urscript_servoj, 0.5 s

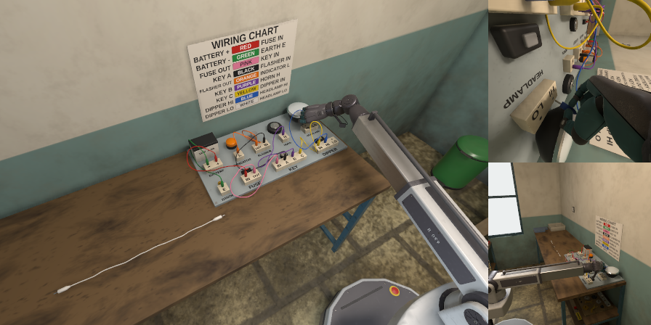R joints 8 95 291 54 -64 -133, 951 14 68, 79 6 -61, -8 100 0, 0, tips 19 37 104, 19 57 104, 7 33 70, -8 29 64, -17 31 57. Torso joints 438. Base. Camera 187 615 841, 61 -23 -76, -38 -92 -3
servoj([0.1424, 1.6537, 0.291, 0.9457, -1.1086, -2.3213])
rq_move(255)
set_thumb([0.019, 0.037, 0.104])
set_index([0.019, 0.057, 0.104])
set_middle([0.007, 0.033, 0.070])
set_ring([-0.008, 0.029, 0.064])
set_little([-0.017, 0.031, 0.057])
set_torso([0.438])
set_base([0.000, 0.000, 0.0000])

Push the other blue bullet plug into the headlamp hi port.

servoj([0.1423, 1.6433, 0.288, 0.9622, -1.0890, -2.3520])
set_thumb([0.020, 0.046, 0.100])
set_index([0.020, 0.050, 0.099])
set_middle([0.007, 0.032, 0.070])
set_ring([-0.009, 0.029, 0.063])
set_little([-0.016, 0.031, 0.057])
